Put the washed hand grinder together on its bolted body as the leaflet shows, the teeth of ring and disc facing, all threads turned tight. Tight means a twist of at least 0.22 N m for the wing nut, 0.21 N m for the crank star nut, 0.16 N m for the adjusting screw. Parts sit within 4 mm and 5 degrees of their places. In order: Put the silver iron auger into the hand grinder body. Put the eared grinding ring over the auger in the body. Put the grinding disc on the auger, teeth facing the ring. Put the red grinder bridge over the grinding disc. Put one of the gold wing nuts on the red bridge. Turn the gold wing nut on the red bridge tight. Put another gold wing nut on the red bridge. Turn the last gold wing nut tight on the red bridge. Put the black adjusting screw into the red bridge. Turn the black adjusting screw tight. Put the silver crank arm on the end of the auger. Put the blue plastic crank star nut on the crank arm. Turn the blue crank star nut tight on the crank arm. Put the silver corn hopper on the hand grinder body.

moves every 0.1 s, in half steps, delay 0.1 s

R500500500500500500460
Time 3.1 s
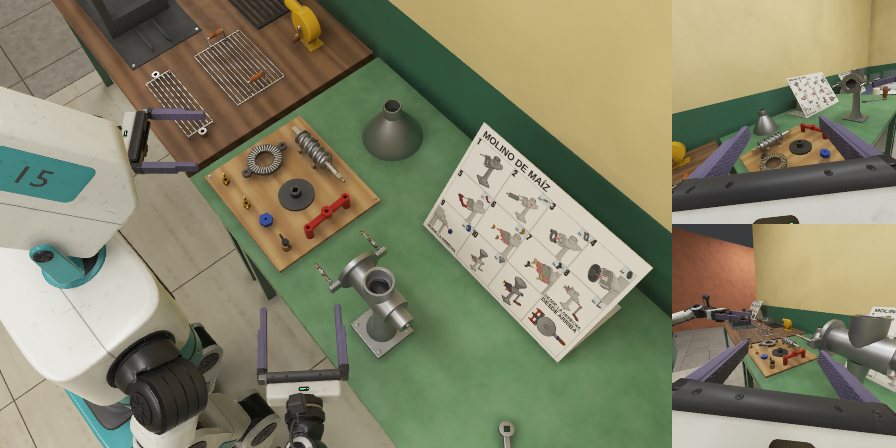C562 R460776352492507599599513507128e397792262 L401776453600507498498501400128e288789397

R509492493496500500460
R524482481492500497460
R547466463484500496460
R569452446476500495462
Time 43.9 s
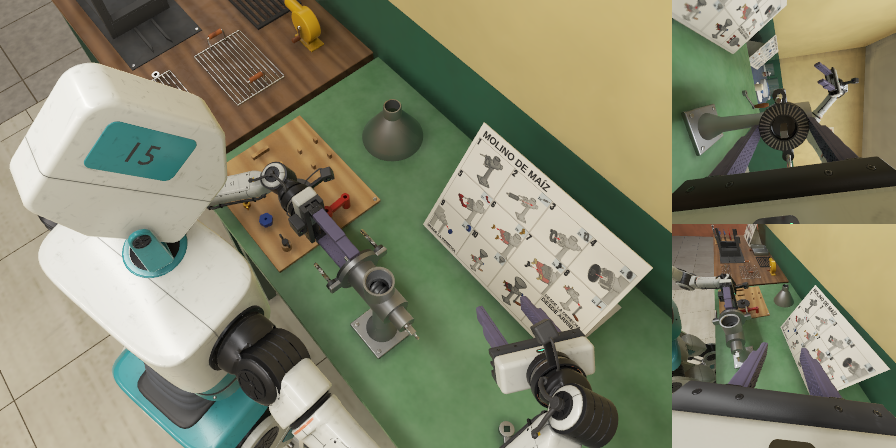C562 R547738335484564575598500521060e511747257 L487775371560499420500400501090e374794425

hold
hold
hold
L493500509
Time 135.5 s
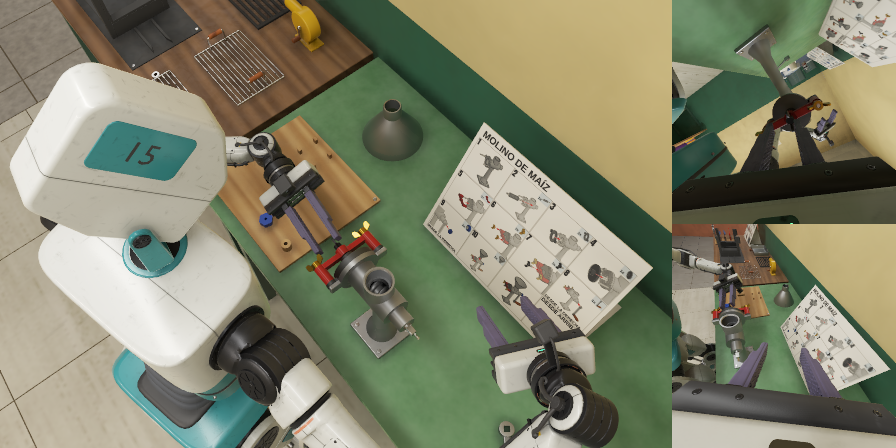C562 R547738335484564575598500521060e511747257 L473774383551505414581462546037e364774448

L526514515498498498500
L536516506495488495500
L529512489493478495500
L517504490495482495500
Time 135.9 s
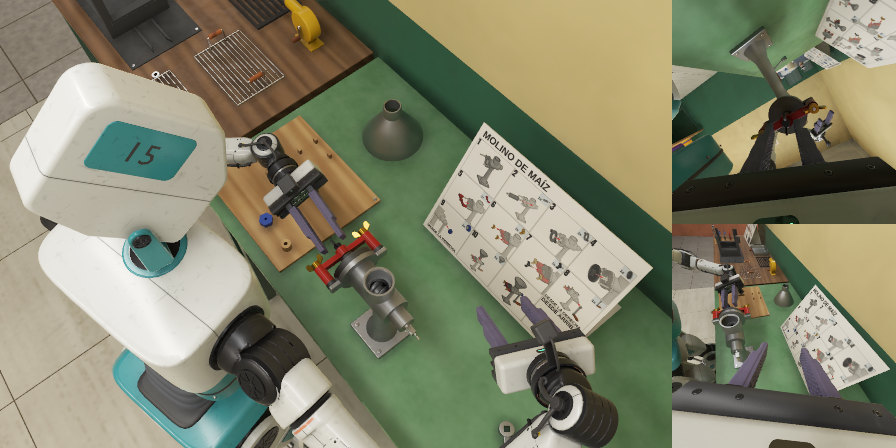C562 R547738335484564575598500521060e511747257 L477775384554502416578462549037e366776446

L504500497498492498500
hold
hold
L500500500500500500464
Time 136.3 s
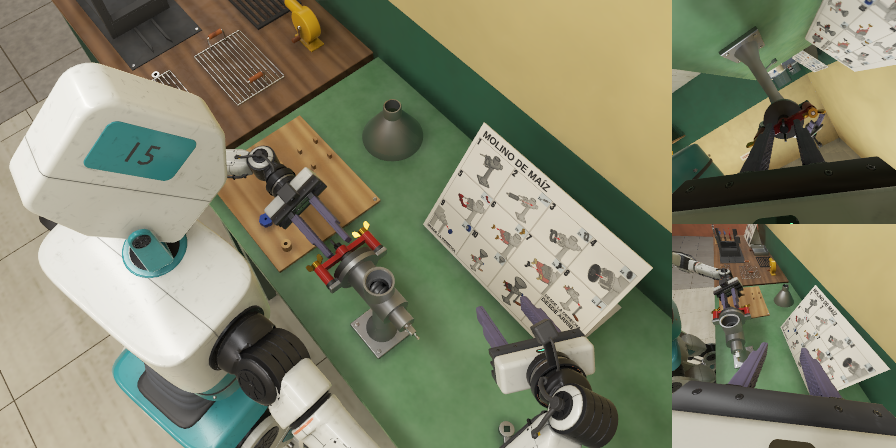C562 R547738335484564575598500521060e511747257 L479776382561499421573462557037e363779444

hold
hold
hold
hold
hold
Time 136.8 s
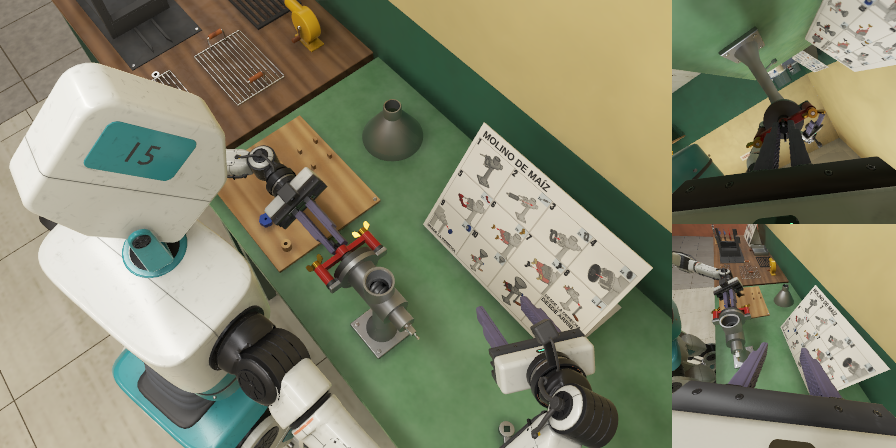C562 R547738335484564575598500521060e511747257 L479776382561499421573462557015e363779444

L500500500502500496500
L500500500519500478500
L500500500533500458500
L500500500540500448500
L498500500541500446500
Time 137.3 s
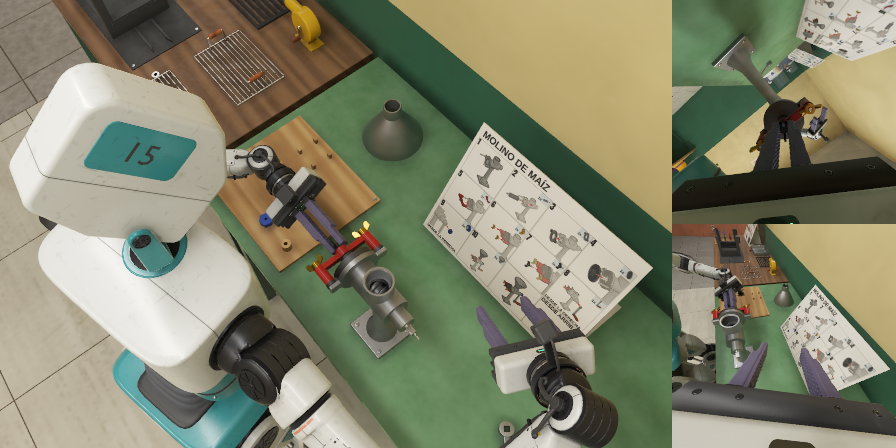C562 R547738335484564575598500521060e511747257 L479776382561500421566444550015e363781443

L498500500541500446500
L498500500541500446500
L498502500541500444500
L498502500541500444500
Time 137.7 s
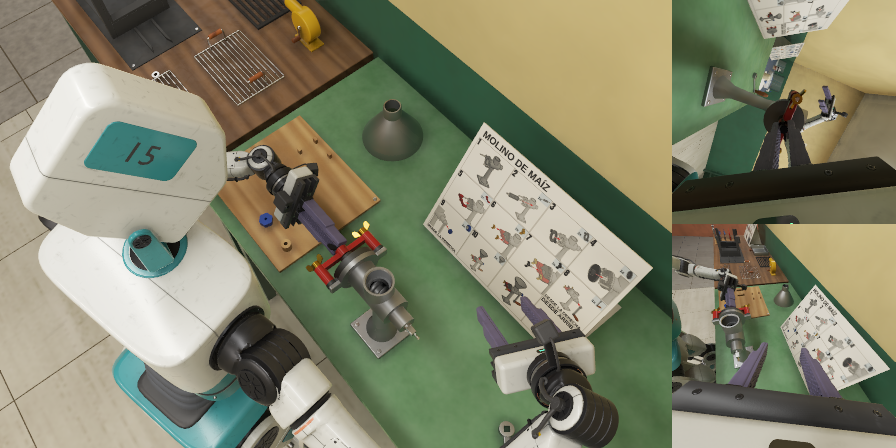C562 R547738335484564575598500521060e511747257 L479775382561499421535411527015e364784439

L498502500541500446500
L498502500541500446500
L498502500543500447500
L498502500543500445500e505518478
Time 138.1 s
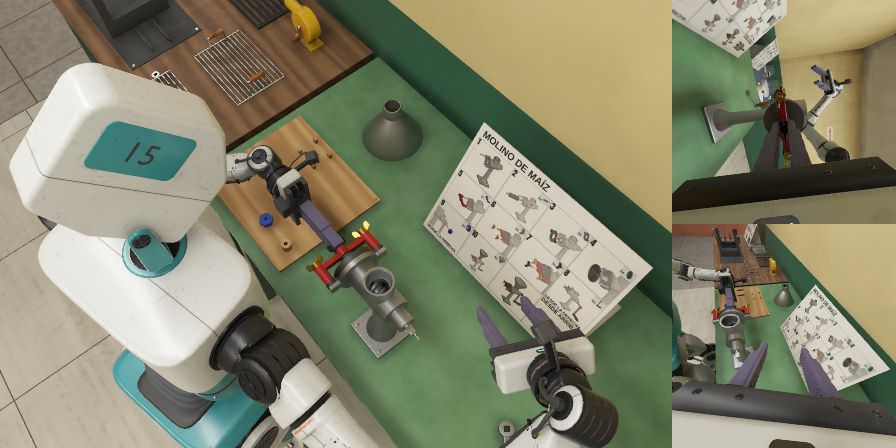C562 R547738335484564575598500521060e511747257 L479775382560499420495400498015e364788436

L498502500541500444500
L500502500541500444500
L500502500543500445500
L500502500543500445500
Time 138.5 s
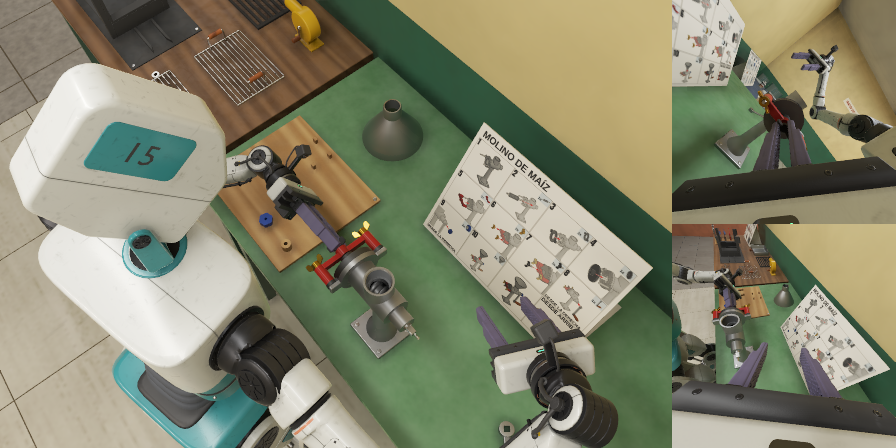C562 R547738335484564575598500521060e511747257 L479775382560499420457415468015e365791431

L500502500545500441500
L500500500488500517500
hold
hold
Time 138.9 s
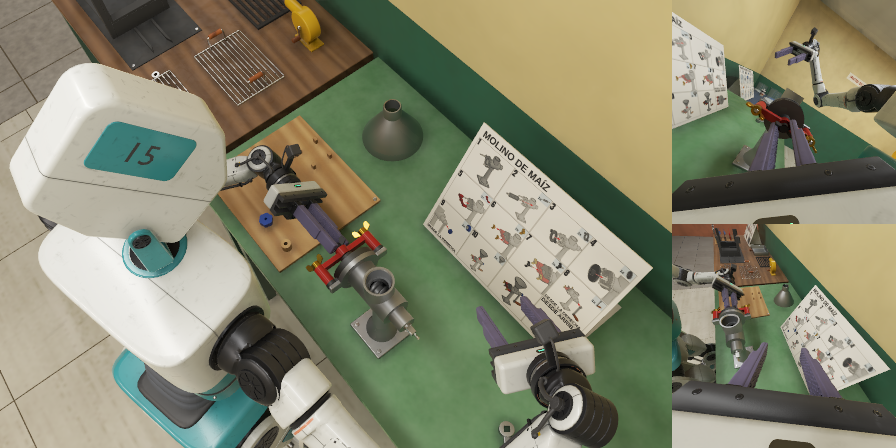C562 R547738335484564575598500521060e511747257 L479775382560500420446426460018e365792430

hold
hold
L500500500510500487500
L500500500515500480500
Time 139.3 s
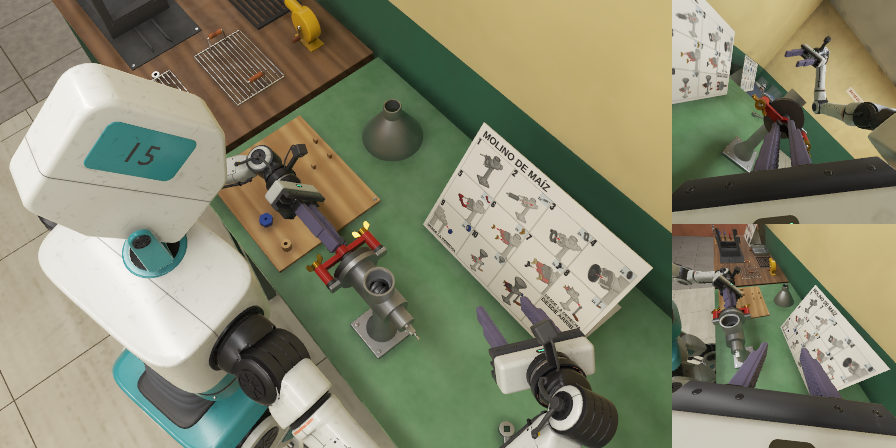C562 R547738335484564575598500521060e511747257 L479775382560500420451421463015e365791431

L500500500512500481500
hold
hold
L502500500507500491516
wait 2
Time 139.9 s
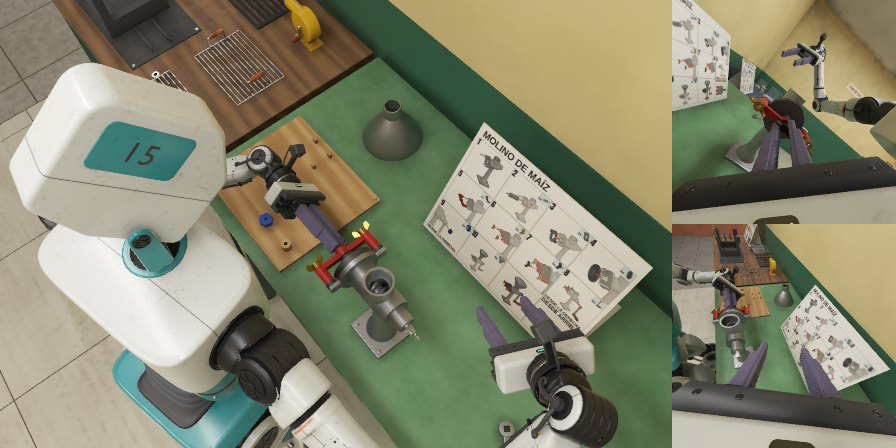C562 R547738335484564575598500521060e511747257 L479775382560500420447425461017e365792431

hold
hold
hold
L498500502
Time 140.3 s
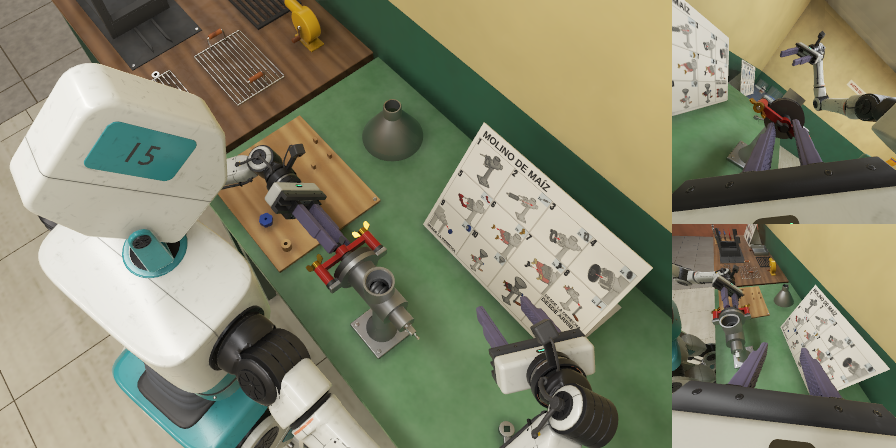C562 R547738335484564575598500521060e511747257 L479775382560500420445428459033e365792430

L488500515
L476500533
L465500560
L460500586
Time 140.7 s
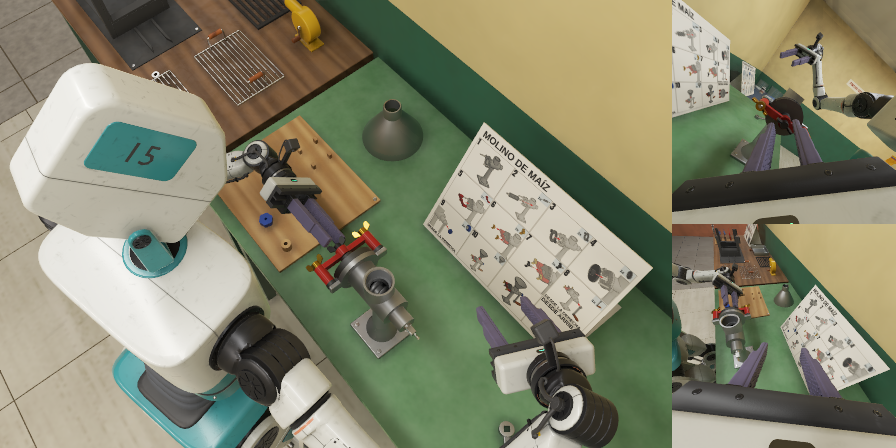C562 R547738335484564575598500521060e511747257 L476775387560500420444428458033e363791431

L465500605
L474500616
L478500620
L478498620
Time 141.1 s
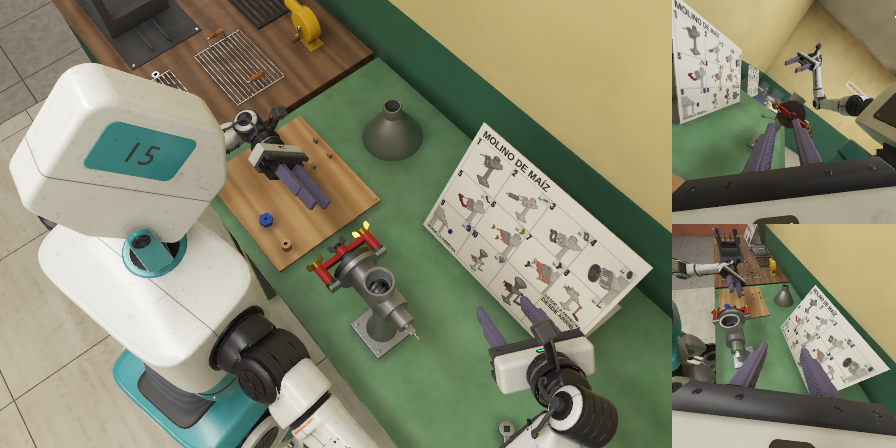C562 R547738335484564575598500521060e511747257 L469776411560500420444428458033e358787437

L477498622
L480500618
L481500605
L485500589
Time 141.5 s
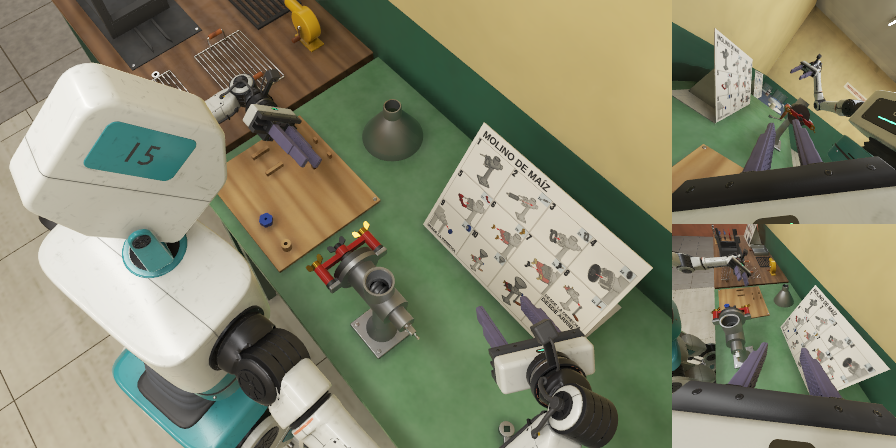C562 R547738335484564575598500521060e511747257 L464775437560499420444428459033e363779444

L488500567
L493500545
L497500528
L500500518
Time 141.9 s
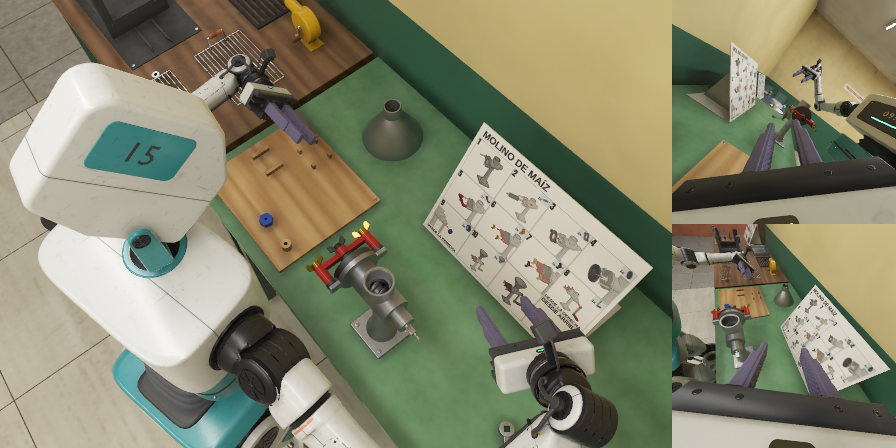C562 R547738335484564575598500521060e511747257 L461775450560499420444428459033e369773449

L499502510
hold
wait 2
R500500500500500500470
hold
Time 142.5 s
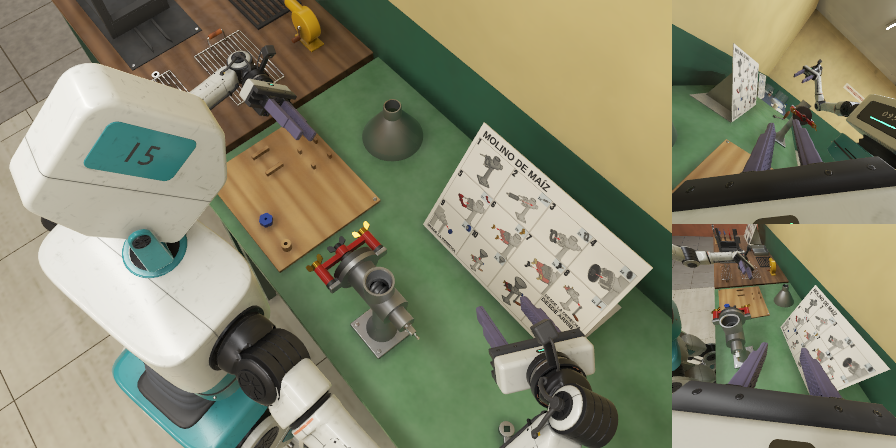C562 R547738335484564575598500521060e511747257 L461775452560500420444428458033e370771450

hold
hold
hold
hold
hold
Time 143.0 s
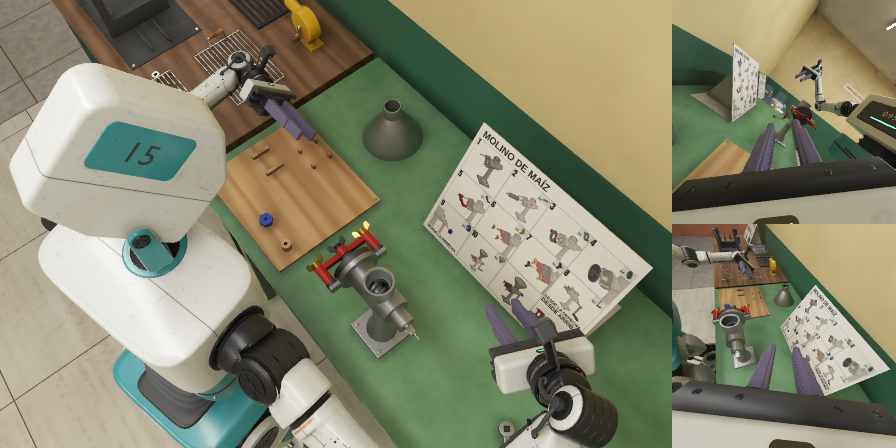C562 R547738335484564575598500521030e511747257 L461775452560500420444428458033e370771450

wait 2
R500502502
R501504506
R501506510498498500500
R500506514496498500500e509494507
R500508516496498500500e509500509
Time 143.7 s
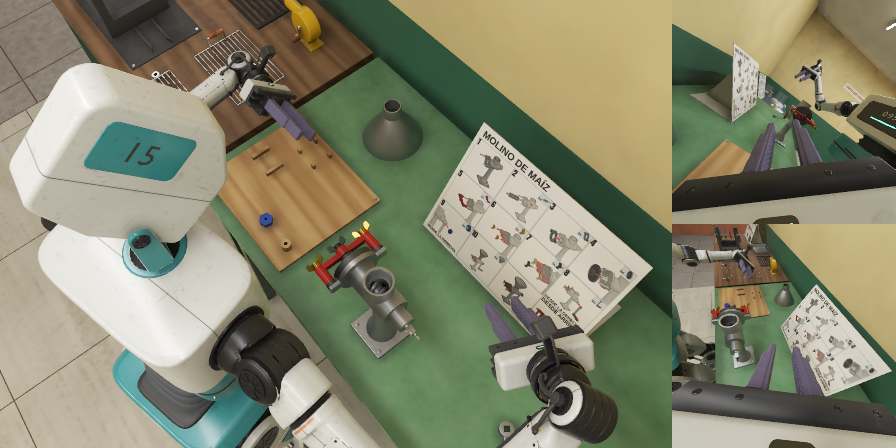C562 R547739337483565574598500522030e511747257 L461775452560500420444428458033e370771450

R502512520496496500500e511498511
R501514522496496500500e511492509
R501514526494496499500e513492512
R501518528492496499500e514494514
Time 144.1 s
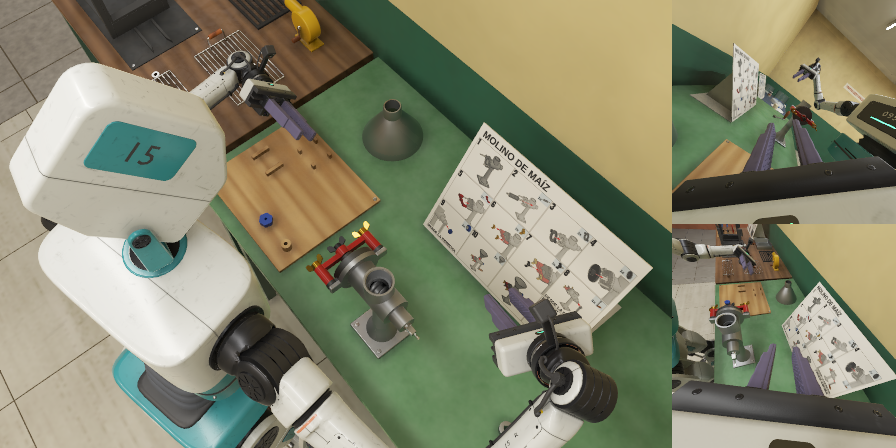C562 R547741341482568571597501524030e513746259 L461775452560500420444428458033e370771450

R501520528492496499500e514492514
R501522528492496497500e513490512
R502522530490496497500e513486512
R502524530488496497500e514484514
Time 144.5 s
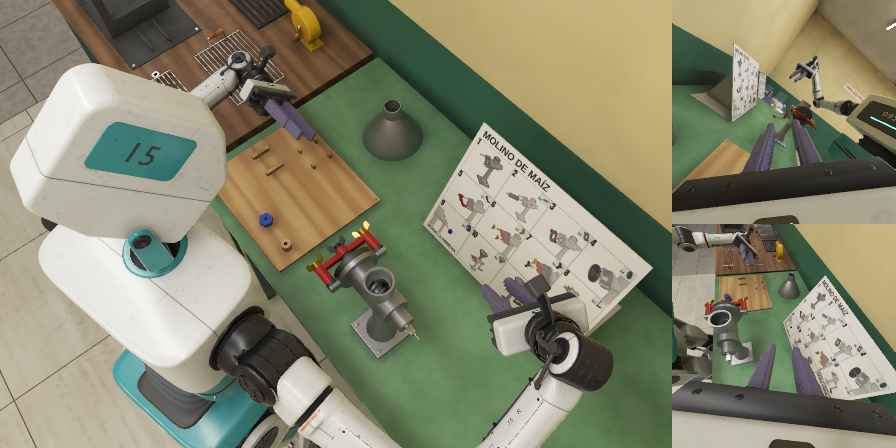C562 R547746348480572566596501527030e517744262 L461775452560500420444428458033e370772450

R503526527489496495500e514482514
R503528525489496495500e512486514
R506530521487498494500e511484511
R508532517485500492500e509476507
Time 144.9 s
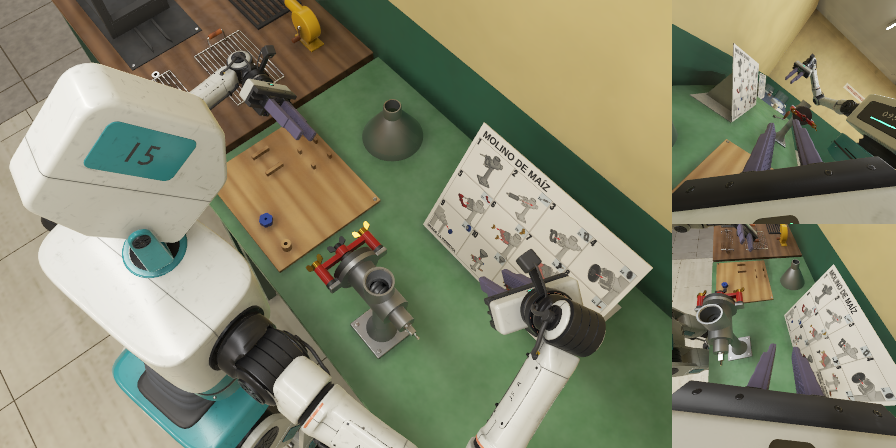C562 R548752353481579558595501530030e520739265 L461775452560500420444428458033e370771450

R509534513485500492500e507474505
R511534507485500492500e507478507
R514536500485500492500e507478509
R517538494483502492500e504480502
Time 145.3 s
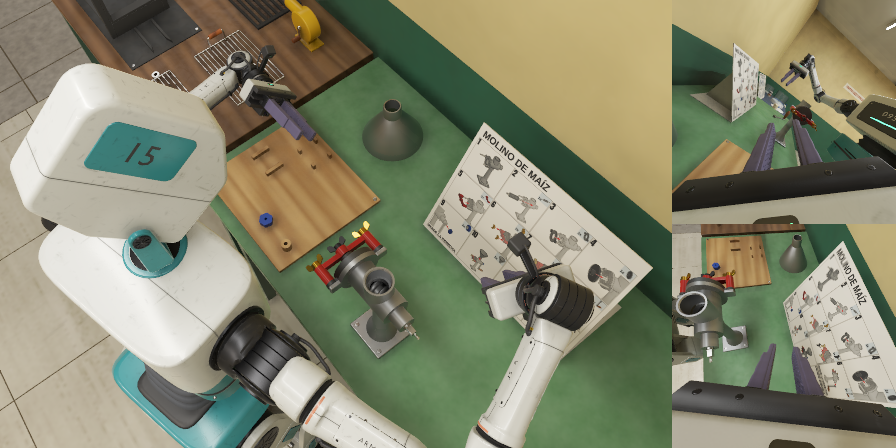C562 R550759356485587548595499531030e522734267 L461775452560500420444428458033e370772450

R520538488483504490500e502476498
R522536481483504490500e497474494
R523538473483506492500e497474496 L500498500
R526540467483508492500e493468489
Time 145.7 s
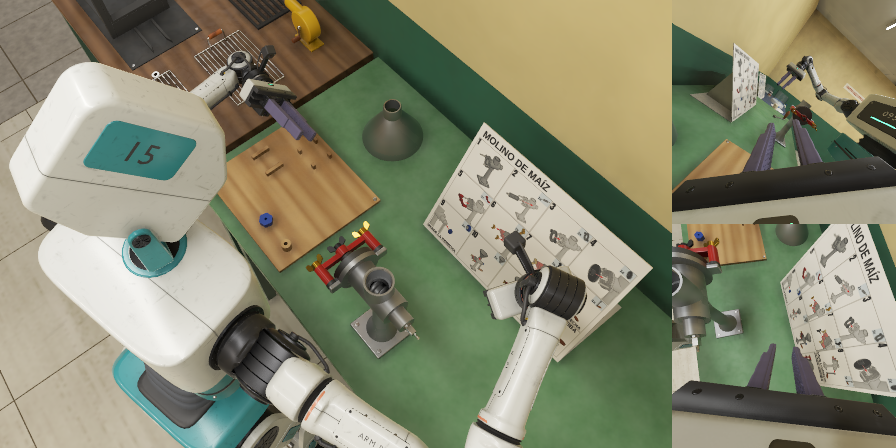C562 R554768352492593536596497528030e522728267 L461775452560500420444428458033e371771449

R527540459483508492500e491476487
R528534453485508492500e490482485
R525538447485508492500e488482484
R523540442485510494500e484480482
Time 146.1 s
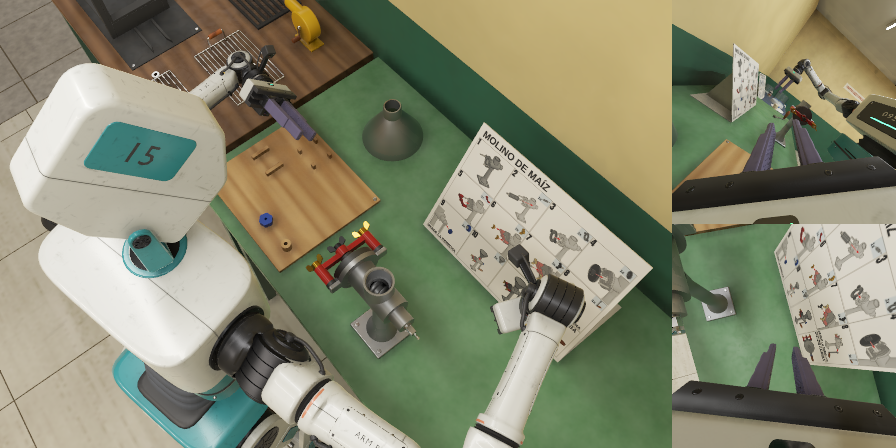C562 R560776343500597525597494523030e520723265 L461775452560500420444428458033e370772450

R520542438484512496500e482486480
R518540434486512496500e482492480
R514538435488510497500e481494478
R508540434488510497500e481498478
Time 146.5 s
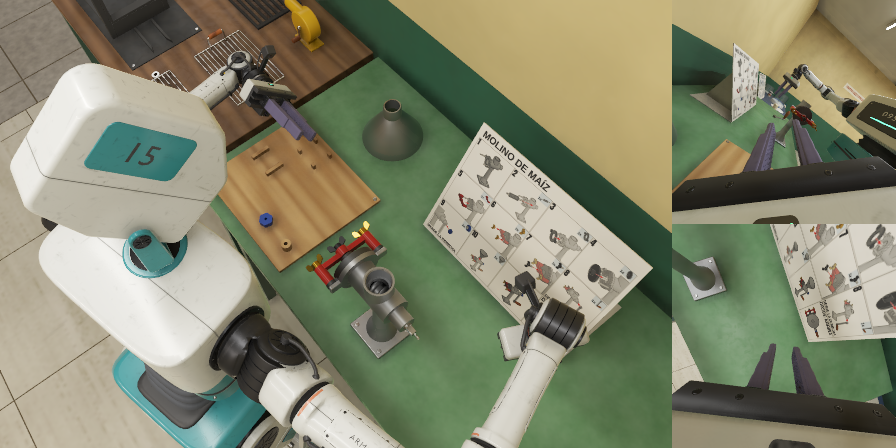C562 R565785329505599515599493515030e516720260 L461775452560500420444428458033e370772450

R504540434488510499500e480498480
R502540436490510501500e480502480
R499542437492510501500e478500479
R495540443494510501500e478502479
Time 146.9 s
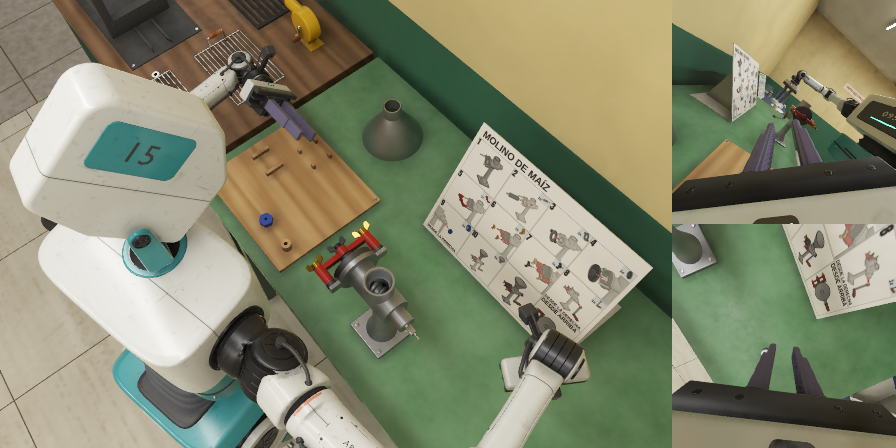C562 R565793315506600507599493509030e512720256 L461775452560500420444428458033e370772449

R489540444494510503500e484508484
R490536452494508503500e484510484
R487536456496506503500e482508484
R484536462498506504500e482510484
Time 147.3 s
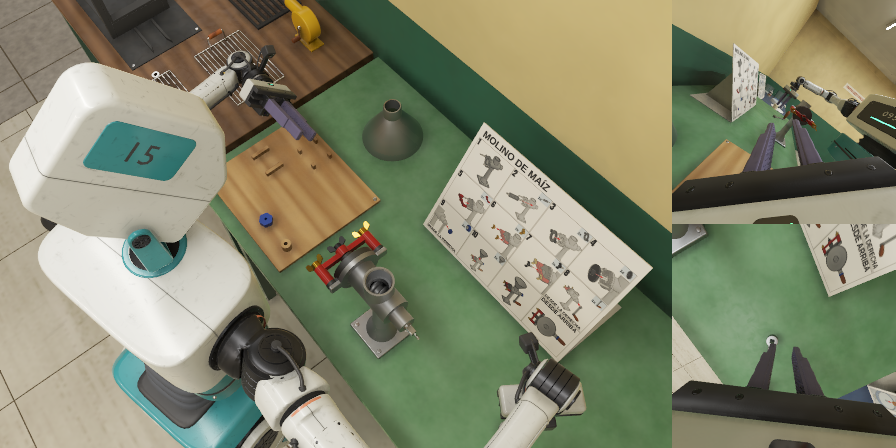C562 R563802304504600503600496502030e507721252 L461775452560500420444428458033e370771449

R484532466498506504500e484508486
R485530470498506502500e489510491
R485526474498504502500e491510493
R486522480498504502500e491506493
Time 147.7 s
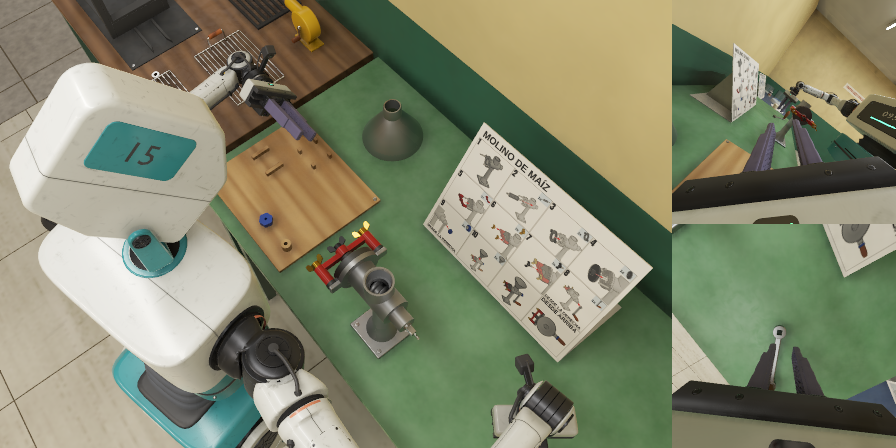C562 R560809297502600501600498498030e504723249 L461775452560500420444428458033e370771450

R488520484498504504500e495506495
R491514489e495506495
R493510491e495508495
R495508493e496502498
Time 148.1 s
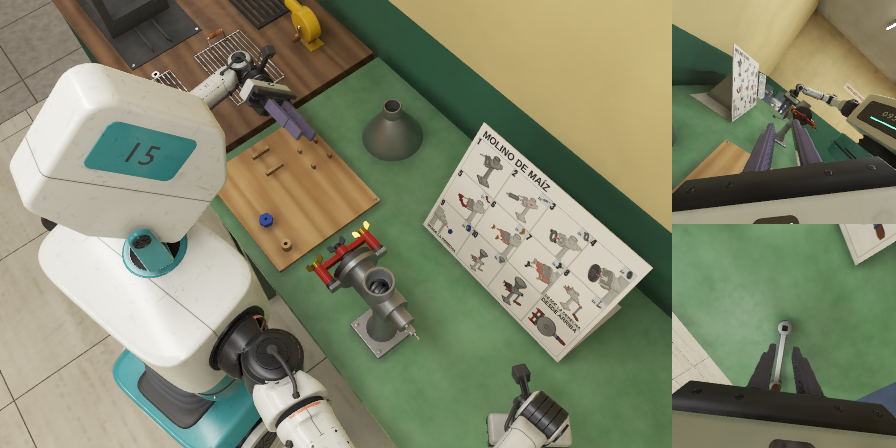C562 R557813294500600500600500496030e502724247 L461775452560500420444428458033e370772450

hold
hold
hold
R498522498500502502500
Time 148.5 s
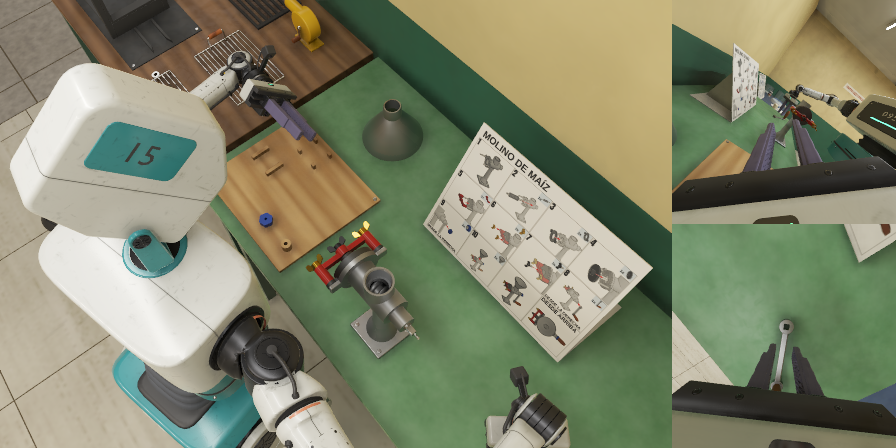C562 R557814293500600500600500496030e502724247 L461775452560500420444428458033e370772450

R496544498
R496548498502502500500
R498538498
R500526500
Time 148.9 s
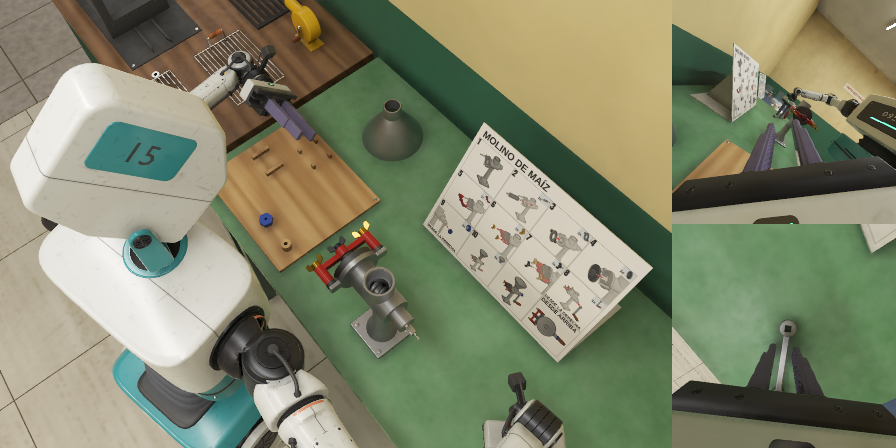C562 R556822292499600500600501494030e503725248 L461775452560500420444428458033e370772450

R500516502
R500508500
hold
hold
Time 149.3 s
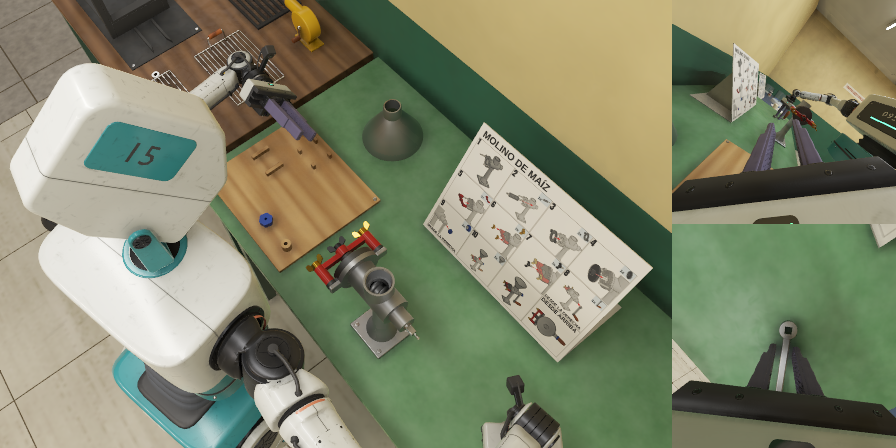C562 R557825293500600501600500494030e505725249 L461775452560500420444428458033e370772450

R500500500500500500470
hold
hold
hold
hold
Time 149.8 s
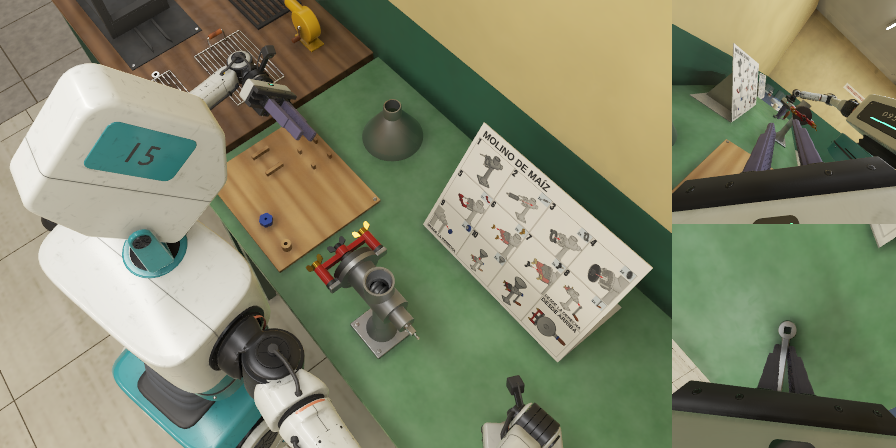C562 R557825293500600501600500495013e505725249 L461775452560500420444428458033e370772450

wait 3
R500478500
R500456502
R501432508502498502500e487504490
R504416519507494507500e491510493
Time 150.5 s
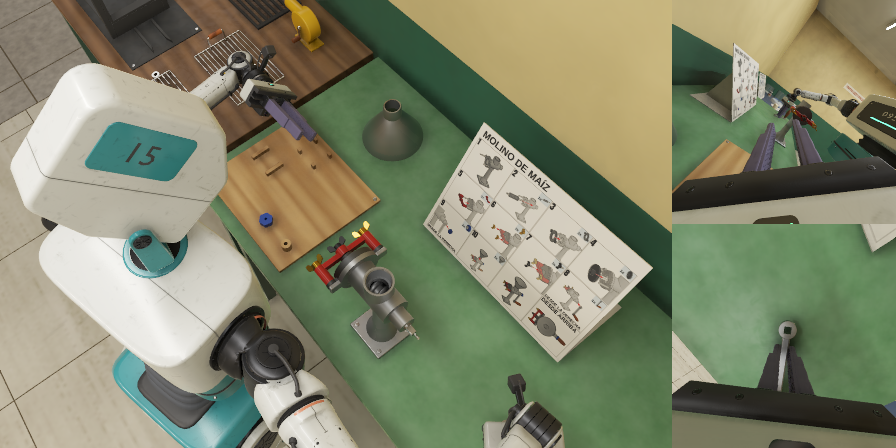C562 R557820293500600501600500494013e503724248 L461775452560500420444428458033e370772450

R512422538516490514500
R515436558528486519500
R519448577537480525500
R522452587543478525500
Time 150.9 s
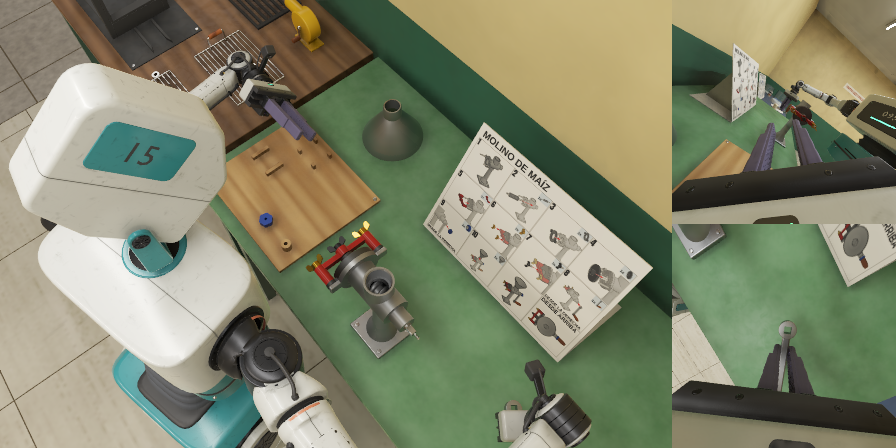C562 R558804301490599514599510502013e505726249 L461775452560500420444428458033e370771449

R518458587546478524500
R509460580546478522500
R492464566548480520500
R477468554550482520500
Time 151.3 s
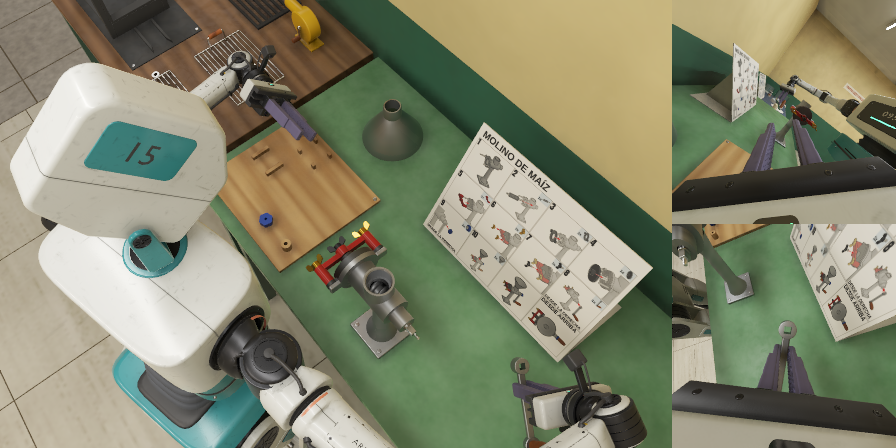C562 R562795319467584543594524525013e516728259 L461775452560500420444428458033e370772449

R461474538550484518500
R447476524552486516500
R428482510552488516500
R416486498552488516500
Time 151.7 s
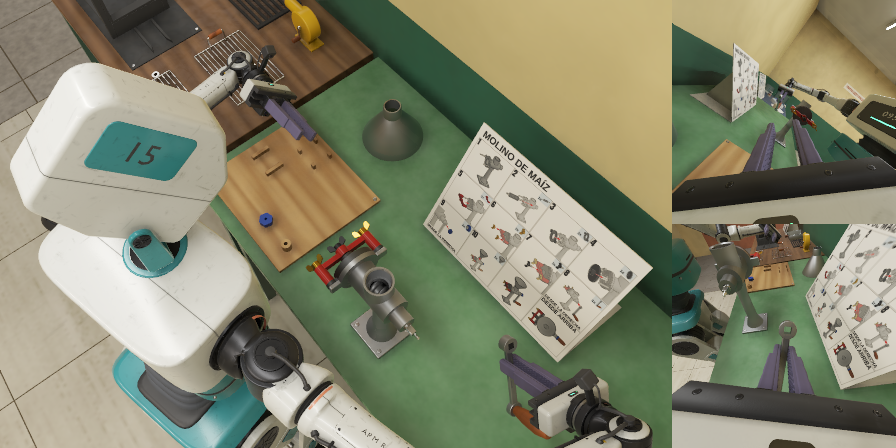C562 R554789328450557566586522546013e518729262 L461775452560500420444428458033e370772450

R402490490555490515500
R399492486555492515500
R405492489549494514500
R414494498541496511500
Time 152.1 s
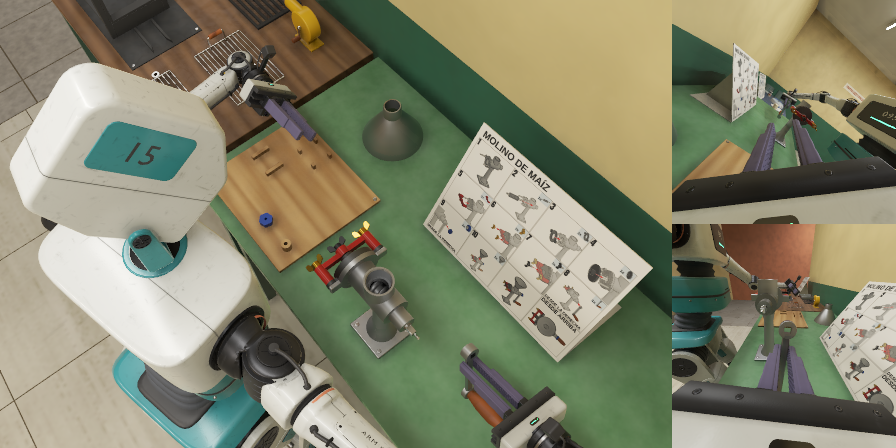C562 R534787327441520578581509558013e515729259 L461775452560500420444428458033e370771450

R432496514526498505500e493502495
R453498527510498501500e491500493
R470498529502498500500e493500493
R481498524e494498497
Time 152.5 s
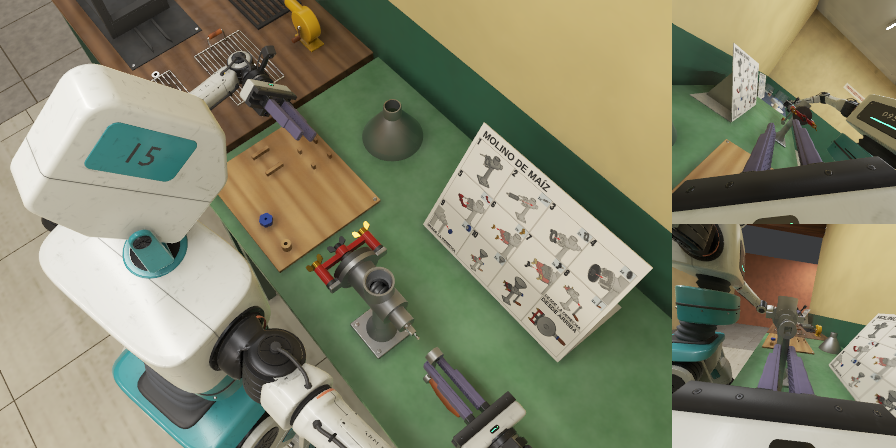C562 R519786330440500580580500560013e514729257 L461775452560500420444428458033e370772450

R488498515e496498498
R493500509e496500500
Re498502498
hold
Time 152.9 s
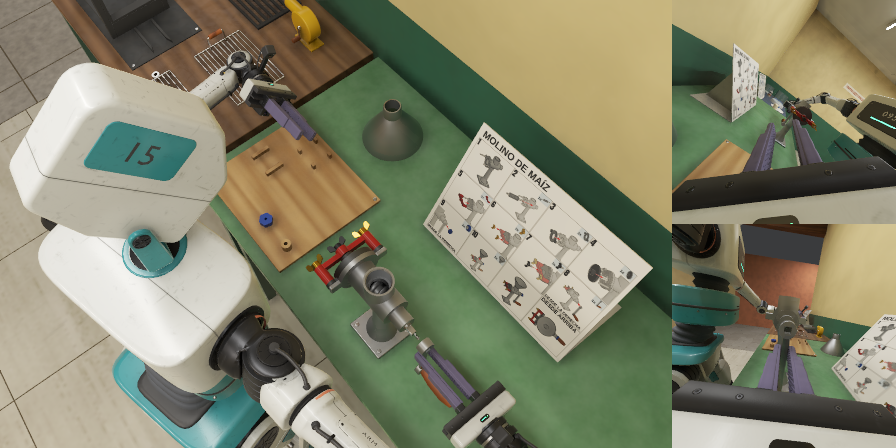C562 R516786333439500579579500561013e514729257 L461775452560500420444428458033e370771450

hold
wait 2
R498498502
R496498503
R493498505502500500500
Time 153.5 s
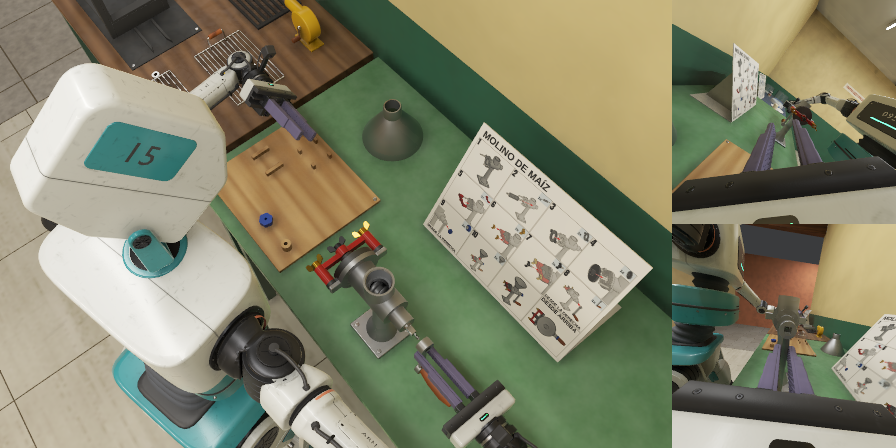C562 R516786334439500579579500561013e513729257 L461775452560500420444428458033e370772450

R493498505
R493498507
R493498509
R493500509 L500500500
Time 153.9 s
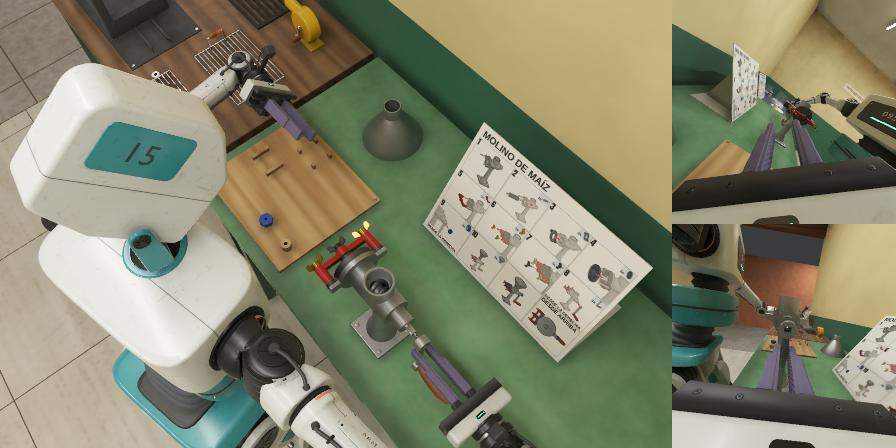C562 R515786335439499579579500561013e513729257 L461775452560500420444428458033e370772450

R495500507
R495500507
R493498509
R493498509
